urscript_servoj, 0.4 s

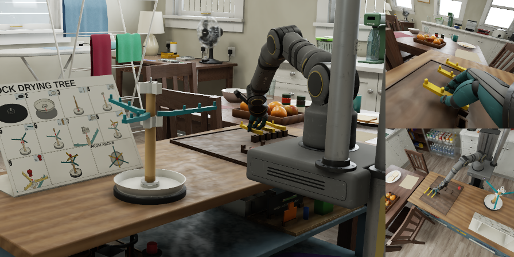R joints 22 64 -10 70 106 -17 -31, 600 -354 45, 54 -4 -84, -7 -100 0, 9, tips 13 28 105, 18 49 106, 4 50 106. Torso joints 579. Base. Camera -729 1270 495, 69 -69 -21, -70 -71 2
servoj([0.3918, 1.1229, -0.1755, 1.2182, 1.8578, -0.2958, -0.5486])
rq_move(227)
set_thumb([0.013, 0.028, 0.105])
set_index([0.018, 0.049, 0.106])
set_middle([0.004, 0.050, 0.106])
set_torso([0.579])
set_base([0.000, 0.000, 0.0000])

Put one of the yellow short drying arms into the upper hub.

servoj([0.4004, 1.0994, -0.1589, 1.2295, 1.8678, -0.3067, -0.5748])
rq_move(255)
set_thumb([0.015, 0.045, 0.099])
set_index([0.017, 0.038, 0.102])
set_middle([0.004, 0.045, 0.103])
